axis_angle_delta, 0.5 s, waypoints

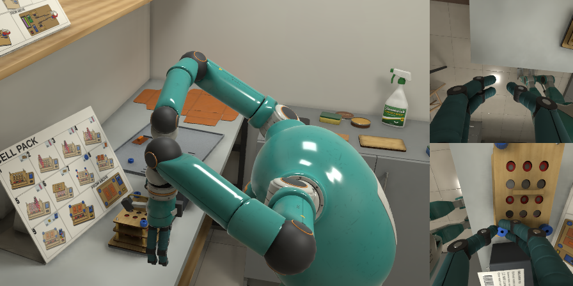R 411 39 98, 1 1 -100, 98 -19 1, 5, tips 0 -14 144, 12 3 144, -12 13 146. L 360 393 171, 0 0 -100, -8 -100 0, 17, tips 0 18 145, 12 -17 146, -12 -17 147. Base. Camera 229 1321 858, 3 -91 -41, -100 -6 6

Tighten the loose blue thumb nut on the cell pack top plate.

right position: 0.0 -0.1 0.0; rotation: 0.02 0.00 -1.00 8.3; gripper: 0.0; thumb: 0.0 2.3 -1.2; index: 0.0 -0.7 -0.4; middle: 0.0 -2.5 -1.2
left position: 0.0 -0.1 0.0; gripper: 1.8; thumb: 0.0 0.0 0.0; index: 0.0 0.0 0.0; middle: 0.0 0.1 0.0
base: 0.0 0.0 0.0
